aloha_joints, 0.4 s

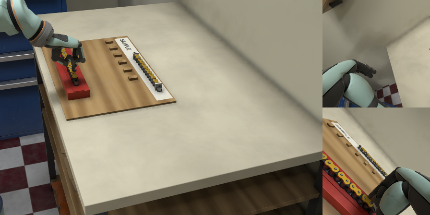R joints -50 78 33 129 46 -51 81, 335 -502 894, 15 -6 -99, 91 -39 16, 0, tips 18 37 67, 14 40 105, 5 37 62. L joints 131 36 -82 95 121 -102 119, 465 -56 1175, 0 0 -100, -100 0 0, 81, tips 13 10 103, 18 -89 104, 3 -90 105. Torso joints 227. Camera -212 -1378 1426, 59 60 -54, 73 -69 4
[2.294, 0.635, -1.437, 1.653, 2.105, -1.783, 2.079, 1.00, 0.013, 0.010, 0.103, 0.018, -0.089, 0.104, 0.003, -0.090, 0.105, -0.878, 1.366, 0.574, 2.257, 0.795, -0.896, 1.410, 0.00, 0.018, 0.037, 0.067, 0.014, 0.040, 0.105, 0.005, 0.037, 0.062, 0.227]

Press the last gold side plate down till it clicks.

[2.293, 0.632, -1.438, 1.649, 2.104, -1.784, 2.078, 1.00, 0.013, 0.010, 0.103, 0.018, -0.089, 0.104, 0.003, -0.090, 0.105, -0.814, 1.331, 0.495, 2.233, 0.756, -0.888, 1.385, 0.00, 0.018, 0.037, 0.068, 0.014, 0.040, 0.105, 0.005, 0.036, 0.062, 0.227]
